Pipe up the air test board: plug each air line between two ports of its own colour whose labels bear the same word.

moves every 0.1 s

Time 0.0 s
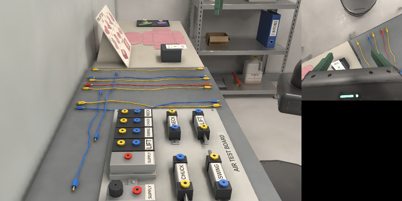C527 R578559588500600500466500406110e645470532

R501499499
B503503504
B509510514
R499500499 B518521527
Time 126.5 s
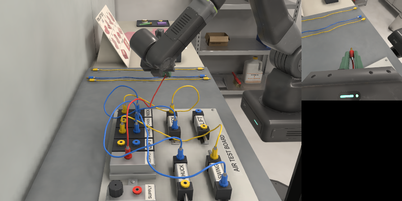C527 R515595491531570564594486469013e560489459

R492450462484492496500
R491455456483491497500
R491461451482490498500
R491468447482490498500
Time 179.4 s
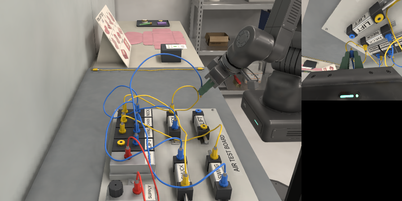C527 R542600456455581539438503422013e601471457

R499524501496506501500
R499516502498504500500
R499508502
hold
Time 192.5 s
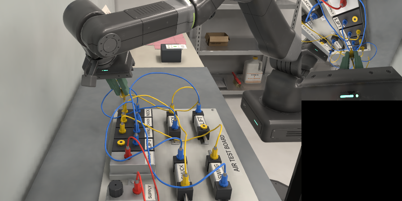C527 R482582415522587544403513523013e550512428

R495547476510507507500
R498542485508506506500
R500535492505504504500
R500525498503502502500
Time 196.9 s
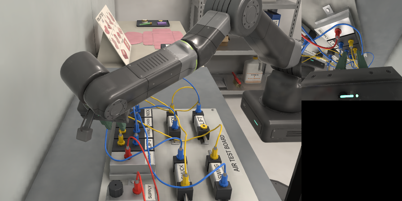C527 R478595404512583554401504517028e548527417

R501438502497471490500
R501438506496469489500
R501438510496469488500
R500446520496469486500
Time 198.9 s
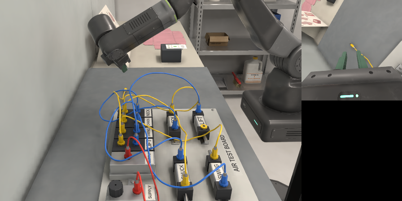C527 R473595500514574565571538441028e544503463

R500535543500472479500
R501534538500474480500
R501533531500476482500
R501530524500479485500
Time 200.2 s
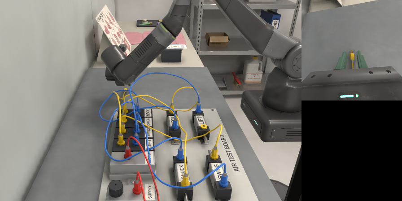C527 R473619520506571571600500492028e534514473

hold
hold
R501500500
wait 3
R501507499500499500500
R501515499500498500500
R501517500
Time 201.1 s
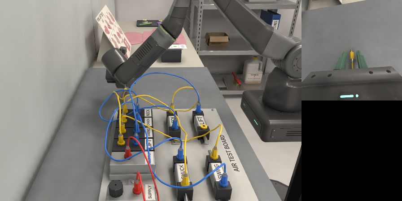C527 R473623519505571571600500493028e532515472

R500513501
R501508500
R501504500500500501473
hold
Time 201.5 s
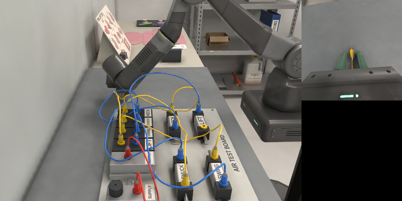C527 R472627519505571571600500494028e531518472

hold
hold
hold
hold
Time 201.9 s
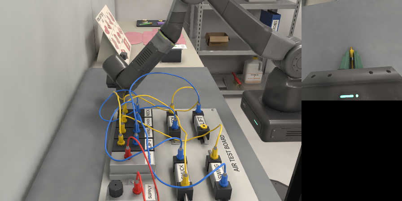C527 R472627519504571571600500494013e531518472

R501497500
R502486498497500501500
R505473495494501502500
R511460490488503505500
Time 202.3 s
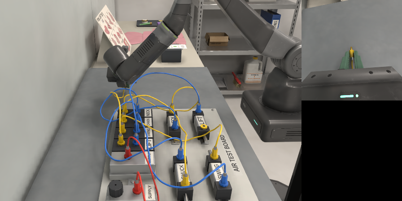C527 R474619518503575566600502492013e534513473

R516453483482504507500
R523450476477504508500
R527451470475503509500
R529453467474503510500
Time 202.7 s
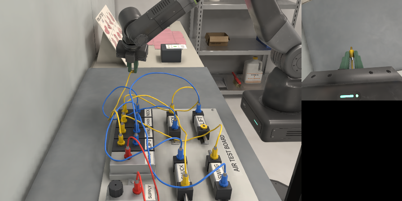C527 R484598507495593537598512485013e555490475

R532456465474503510500
R534461462474503510500
R536464459473503511500
R538470457473503510500
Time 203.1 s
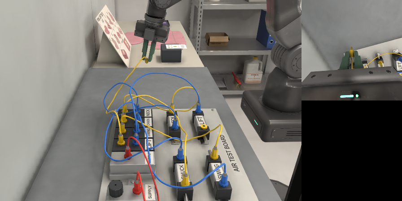C527 R498582491480598501595520474013e583475477

R539475456473503510500
R540483454474503509500
R541490452474503509500
R541499451475503508500
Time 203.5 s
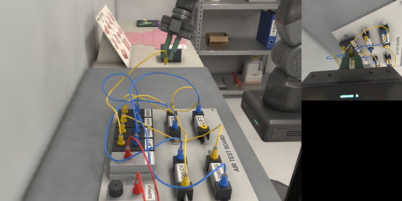C527 R515576471465588466590521462013e607468479

R541506451476504507500
R539514452478505505500
R538521453480506504500
R535528454483507502500
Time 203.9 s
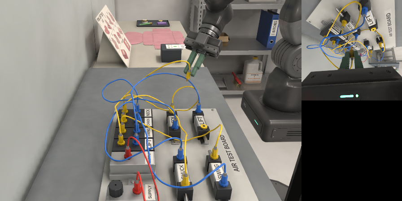C527 R532583451455571445585515449013e617467479

R533532457486508500500
R526536463490509497500
R519537470494509494500
R511536479498508493500
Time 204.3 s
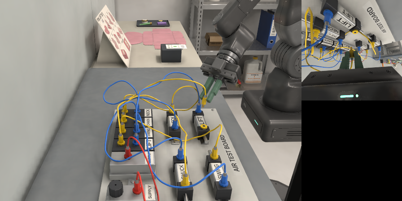C527 R542597436450566444577504436013e603469477

R505532486501506494500
R501524491502503495500
R500517496501501496500
R500509499
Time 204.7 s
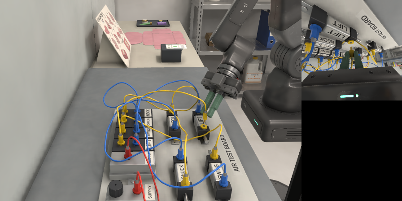C527 R542607433452570447574500433013e588473473

hold
hold
R501499500
hold
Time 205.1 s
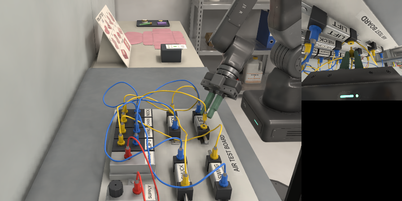C527 R542607433452570447574500433013e587473473

R501501500
R500504500
R500507500
R500508500
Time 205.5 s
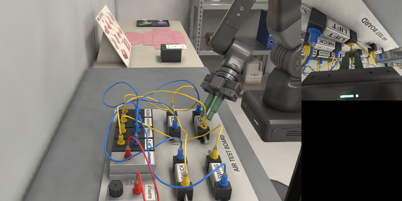C527 R542609433453570447574500433013e584474473

R501509501
R501509501
R501511500
R501514500
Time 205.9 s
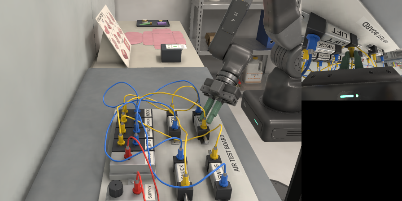C527 R542613433452569447574500433013e576478473

R501515500501500499500
R501512500
hold
hold
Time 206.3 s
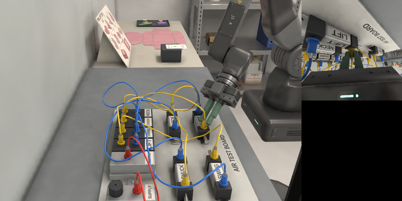C527 R542613433450568446574500433013e571480474

R501505500
R501500500
R501499500
hold
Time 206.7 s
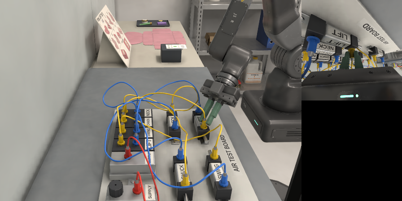C527 R542613433452570447574500433013e575478473

hold
R501499500500500500515
hold
hold
hold
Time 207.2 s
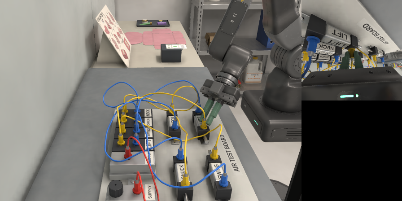C527 R542613433452570447574500433013e575478473

hold
hold
R502498501
R507490507499500501500
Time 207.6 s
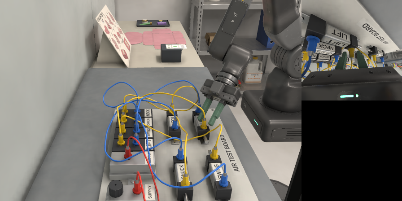C527 R542613433452570447574500433028e576478473

R512478512498499504500
R510461511492494507500
R505447507488488508500
R503440505488482505500
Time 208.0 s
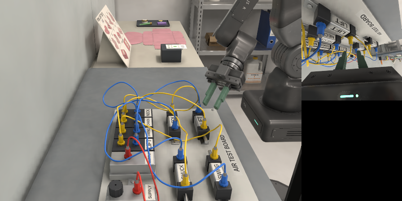C527 R545597437452560436580500440028e596470478

R506442506491479501500
R514461516500481496500
R521482524509484493500
R520488523513490495500
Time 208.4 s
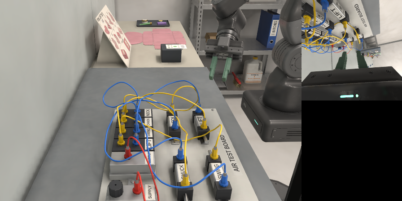C527 R551580444474561425593495464028e620467479

R516485517512496498500
R509483509509499501500
R503486503505500502500
R500492499502500501500
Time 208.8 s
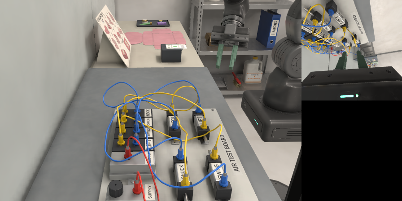C527 R556574449476570433594500467028e638468480

hold
hold
R499500500
hold
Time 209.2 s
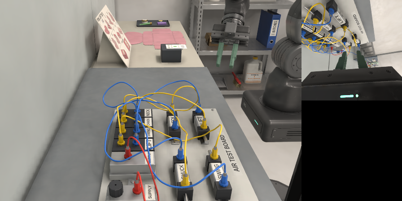C527 R556573448476571433594500467028e639468480

hold
R499501500
hold
R499501500
hold
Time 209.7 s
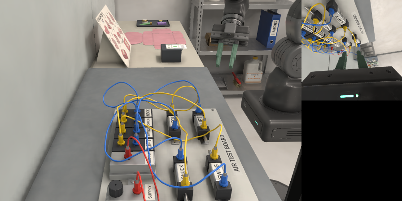C527 R555573448476570433594500467028e638468480

hold
hold
hold
hold
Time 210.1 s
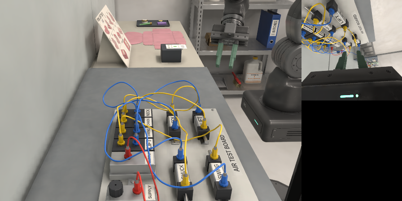C527 R555573448476570433594500467028e638468480

hold
hold
hold
hold
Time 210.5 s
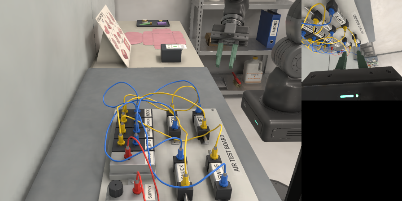C527 R555573448476570433594500467028e638468480

done
